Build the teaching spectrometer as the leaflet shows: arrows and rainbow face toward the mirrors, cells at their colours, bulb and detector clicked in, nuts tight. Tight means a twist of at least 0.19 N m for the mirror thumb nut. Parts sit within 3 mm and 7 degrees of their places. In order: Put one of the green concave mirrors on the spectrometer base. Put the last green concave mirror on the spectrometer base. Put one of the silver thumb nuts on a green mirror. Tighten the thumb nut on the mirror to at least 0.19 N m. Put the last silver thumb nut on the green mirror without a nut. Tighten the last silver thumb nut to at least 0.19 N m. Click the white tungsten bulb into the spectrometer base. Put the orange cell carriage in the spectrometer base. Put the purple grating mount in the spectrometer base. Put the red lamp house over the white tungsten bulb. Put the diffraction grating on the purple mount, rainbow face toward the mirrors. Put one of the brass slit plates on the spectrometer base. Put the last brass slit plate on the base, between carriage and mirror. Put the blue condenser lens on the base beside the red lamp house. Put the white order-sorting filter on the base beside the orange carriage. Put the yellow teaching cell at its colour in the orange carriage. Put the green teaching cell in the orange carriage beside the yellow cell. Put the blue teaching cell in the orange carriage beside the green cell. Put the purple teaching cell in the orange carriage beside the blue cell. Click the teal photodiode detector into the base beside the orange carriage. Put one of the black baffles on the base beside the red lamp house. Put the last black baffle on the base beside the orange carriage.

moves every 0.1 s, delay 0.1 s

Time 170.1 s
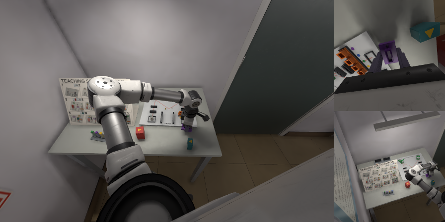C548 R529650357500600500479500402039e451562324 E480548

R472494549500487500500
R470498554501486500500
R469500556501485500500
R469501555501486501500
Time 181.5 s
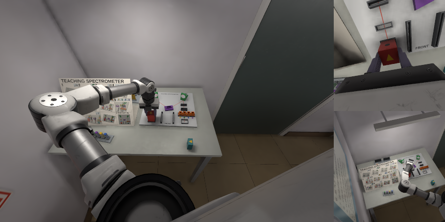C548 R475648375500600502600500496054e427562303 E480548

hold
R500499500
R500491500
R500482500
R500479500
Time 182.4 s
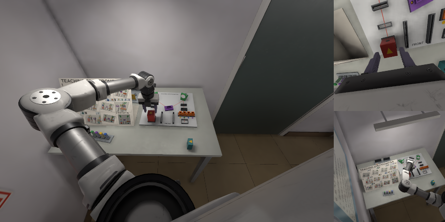C548 R475639375500600502600500496054e427557302 E480548

hold
Re506487502
Re512474503
Re515470503
Re516472503
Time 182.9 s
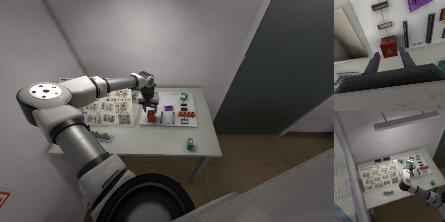C548 R475640375500600502600500496054e431548303 E480548

Re517473503
hold
hold
hold
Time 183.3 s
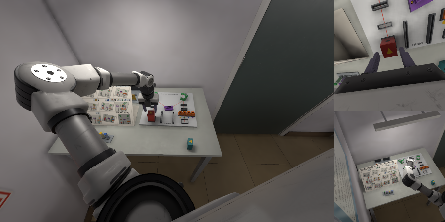C548 R475639375500600502600500496054e435542304 E480548

R499494500500500500493
R499488500
R500487500e496500496
R500490501e494505497
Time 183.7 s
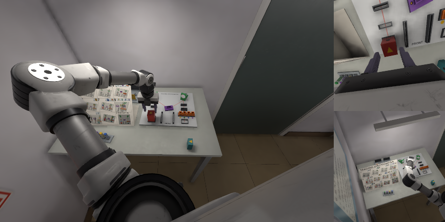C548 R475636375500600502600500496047e435541302 E480548

hold
R500499500
hold
hold
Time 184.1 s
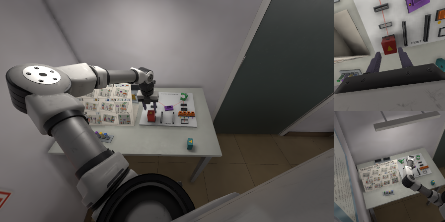C548 R475634375500600502600500496047e434542302 E480548

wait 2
B503500500
B513498500
B527497499
B540495499
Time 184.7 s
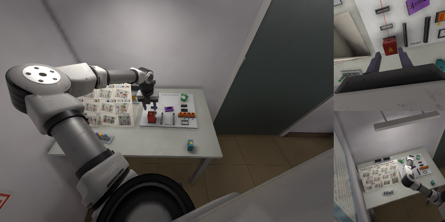C548 R475634376500600502600500496047e434542303 E480548

B551494499
B557493499
B560493499
B559493499
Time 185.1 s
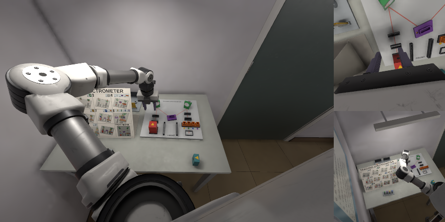C548 R475634375500600502600500496047e434542302 E480548

B556494499
B548495499
B537496499
B524497499
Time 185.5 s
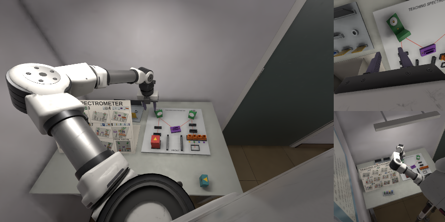C548 R475635375500600501600500496047e434542301 E480548

B510498499
R500498499
hold
hold
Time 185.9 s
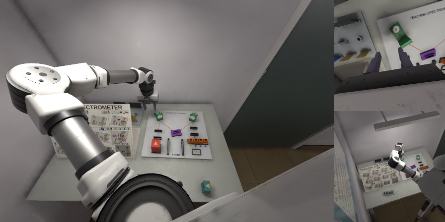C548 R475634375500600502600500496047e434542302 E480548

hold
hold
hold
R491501502e493509498
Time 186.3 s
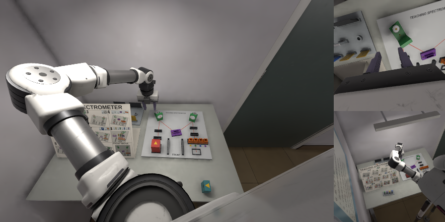C548 R475634375500600502600500496047e434542302 E480548

R480503506e485520495
R466506510e480530493
R456507512e483526493
R450508513499501500500e488520495
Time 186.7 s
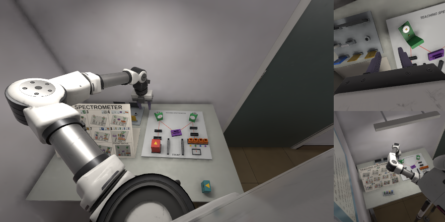C548 R461636379501600502600499496047e427552299 E480548

R447508514
R447509514
R448509514500500501500
R455511513
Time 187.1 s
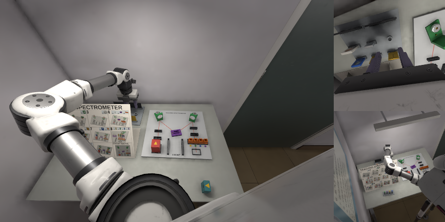C548 R438640385501600501600499495047e424559299 E480548

R464514510499501501500
R477515506
R489513503
R496508502
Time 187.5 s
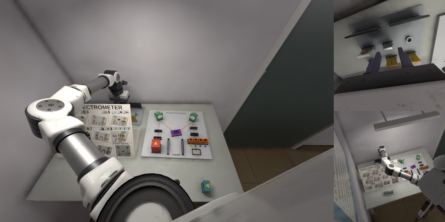C548 R427646388500600499600500494047e424565301 E480548

R499504501
hold
hold
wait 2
R500508500
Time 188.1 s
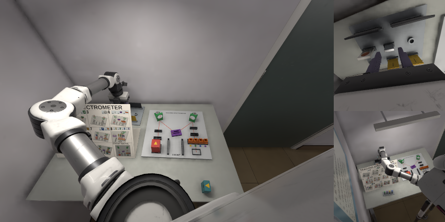C548 R427647388500600500600500494047e424566301 E480548

R500516500
R500520500
R500517500500500500472
R500509500
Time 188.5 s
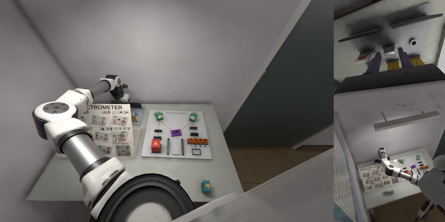C548 R427653388500600499600500494047e425570302 E480548

R500503500
hold
R500500500
hold
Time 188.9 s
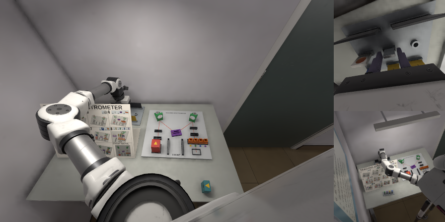C548 R427655388500600500600500494030e425570302 E480548

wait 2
R500499500
R500492500
R501485500
R506480497500502500500
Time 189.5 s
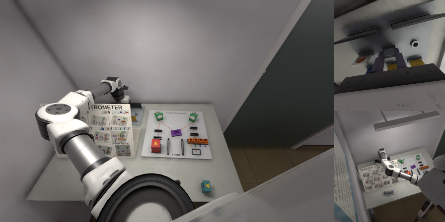C548 R427653388500600500600500494029e425569302 E480548

R513479493500507500500
R524483489500517500500
R533489486500527499500
R537494483500534499500
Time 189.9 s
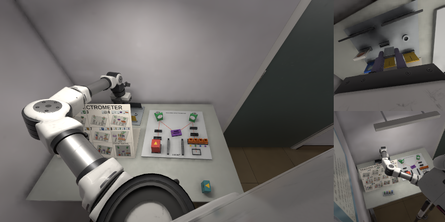C548 R435645385500600500597501476029e423562298 E480548

R537496483500538500500
R538497483500539500500
R538497483499539500500
R538497483499539499500
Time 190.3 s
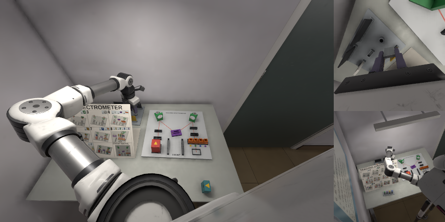C548 R451643377499600501569501428029e422560296 E480548

R538497483500540499500
R537498482500540500500
R538497483500539500500
R538497483500539500500
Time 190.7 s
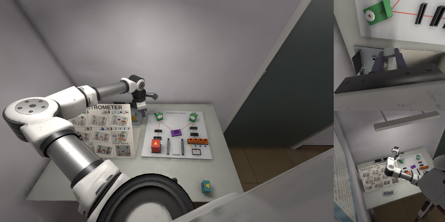C548 R468642370499600501516501401029e423559296 E480548

R538497483500539500500
R538497483499539500500
R538497482499540500500
R537498482500540499500
